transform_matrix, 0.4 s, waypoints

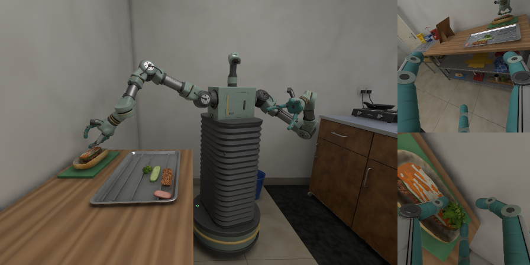R 134 -841 110, -24 -71 -66, -93 -3 37, 57, tips 0 -39 146, 28 16 146, -33 20 146. L 420 71 255, 24 -93 -27, -95 -28 12, 142, tips 0 82 147, 71 -41 147, -71 -41 147. Base. Camera 1172 -647 389, -91 33 -24, 34 94 1
right matrix: 0.278 -0.930 -0.240 0.134 -0.704 -0.027 -0.710 -0.841 0.654 0.366 -0.662 0.110; gripper: 0.057; thumb: 0.000 -0.039 0.146; index: 0.028 0.016 0.146; middle: -0.033 0.020 0.146
left matrix: 0.186 -0.953 0.238 0.420 -0.229 -0.277 -0.933 0.071 0.956 0.119 -0.270 0.255; gripper: 0.142; thumb: 0.000 0.082 0.147; index: 0.071 -0.041 0.147; middle: -0.071 -0.041 0.147
base: 0.000 0.000 0.000

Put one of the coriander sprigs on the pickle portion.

right matrix: 0.272 -0.930 -0.247 0.133 -0.707 -0.019 -0.707 -0.840 0.652 0.367 -0.663 0.105; gripper: 0.063; thumb: 0.000 -0.042 0.147; index: 0.031 0.018 0.146; middle: -0.036 0.022 0.147
left matrix: 0.187 -0.953 0.237 0.420 -0.229 -0.277 -0.933 0.071 0.955 0.120 -0.270 0.255
